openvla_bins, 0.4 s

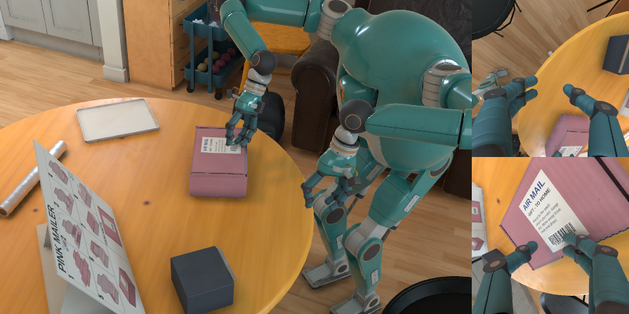R -1 -47 1495, -34 91 24, 55 -2 83, 39, tips 0 -29 146, 12 28 146, -12 27 146. L 197 105 1216, -23 81 53, -92 -2 -38, 40, tips 0 29 146, 12 -28 147, -12 -28 147. Base. Camera 970, 4 -80 -60

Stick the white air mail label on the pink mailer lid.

128 130 129 128 128 128 80 128 128 128 128 128 129 128 128 128 128 128 128 128 128 128 80 128 128 128 128 128 128 128 128 128 128 128 128
